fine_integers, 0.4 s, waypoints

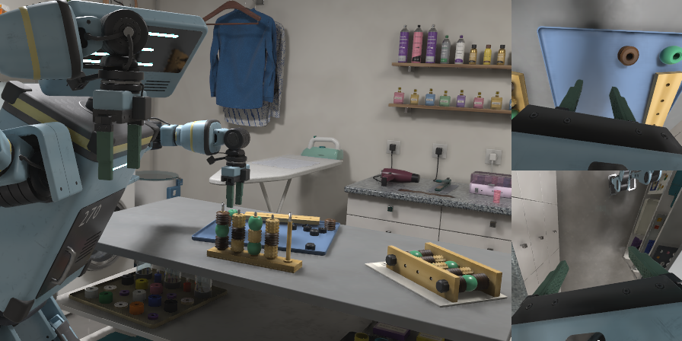R 308 -379 1193, 0 0 -100, 0 100 0, 110. L 336 551 945, 0 -1 -100, 30 95 -1, 50. Base. Camera 644 -1252 1338, -13 98 -15, 99 14 4
30780,-37946,119311,2,-31400,-24,11000,33588,55130,94494,4807,31045,-173,4998,0,0,0

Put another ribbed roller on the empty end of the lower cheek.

30762,-37919,119334,1,-31402,-13,11000,29636,62345,91382,4659,30975,-43,4998,-9,6,2
